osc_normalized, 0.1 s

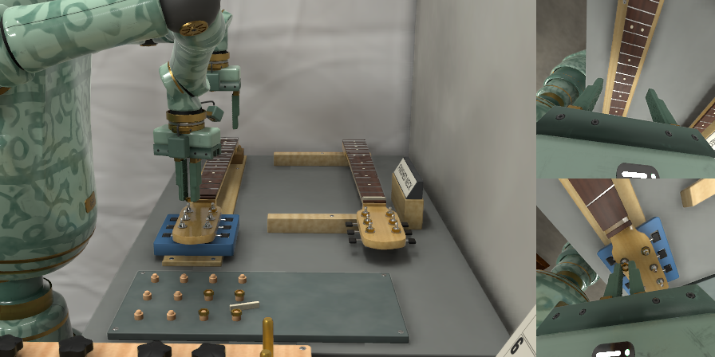R 323 33 72, 0 -1 -100, 96 -29 0, 12. L 343 314 141, 0 0 -100, 100 0 0, 75. Base. Camera 502 -1183 469, -3 96 -29, 100 3 -1

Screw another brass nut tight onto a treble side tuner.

[-0.002, 0.001, 0.002, 0.000, 0.000, 0.000, 0.99, 0.000, 0.000, 0.000, 0.000, 0.000, 0.000, -0.37, 0.000, 0.000, 0.000]
